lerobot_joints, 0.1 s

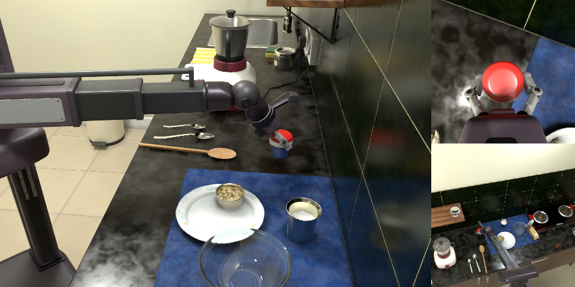R joints -56 128 128 10 -54 163, 507 719 928, 21 56 -80, 93 -36 -1, 61. Torso joints 584. Camera 1145 -29 1523, -66 53 -53, 63 78 0
{"j1.pos": -55.6, "j2.pos": 128.5, "j3.pos": 128.5, "j4.pos": 10.4, "j5.pos": -54.3, "j6.pos": 163.4, "grip.pos": 87, "t1.pos": 584.2}

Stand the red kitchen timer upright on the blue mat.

{"j1.pos": -52.7, "j2.pos": 119.2, "j3.pos": 119.2, "j4.pos": 10.0, "j5.pos": -54.3, "j6.pos": 163.5, "grip.pos": 71, "t1.pos": 584.3}
